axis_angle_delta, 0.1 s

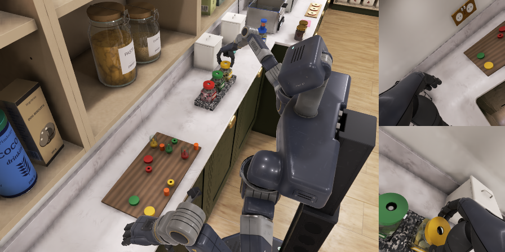R 516 -682 133, 0 0 -100, 99 -15 0, 55, tips 14 10 124, 24 80 126, 6 81 126, -10 40 66, -21 39 59. L 299 456 259, 0 0 -100, -100 0 0, 96, tips 15 12 123, 21 -106 124, 4 -106 125, -13 -107 122, -28 -104 102. Base. Camera 37 760 1047, 32 -66 -68, -90 -44 0

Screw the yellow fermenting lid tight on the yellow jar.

right position: 0.0 0.0 -0.1; rotation: 0.00 0.00 -1.00 15.3; gripper: 3.9; thumb: 0.1 1.2 -0.1; index: 0.0 -0.5 -0.1; middle: 0.0 -0.5 -0.2; ring: 0.0 0.0 -0.2; little: 0.0 0.0 -0.3
left position: 0.0 0.0 0.0; rotation: -1.00 0.08 -0.05 0.1
base: 0.0 0.0 0.0
